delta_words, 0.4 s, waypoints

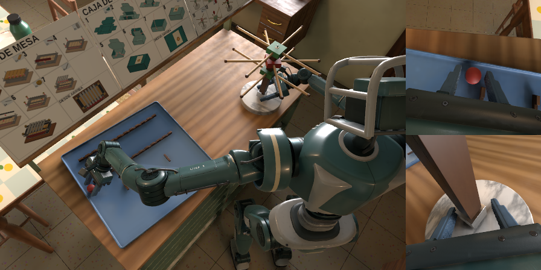R 325 1057 920, -85 52 -7, -8 0 100, 67. L -378 1064 430, -45 82 -35, -62 -1 79, 46. Base. Camera 1916, 4 84 54, 100 -4 0

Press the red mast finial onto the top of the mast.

R right 4 down 26 near 3 tipright 3 L down 1 away 2 cw 1 close 46 B500500500
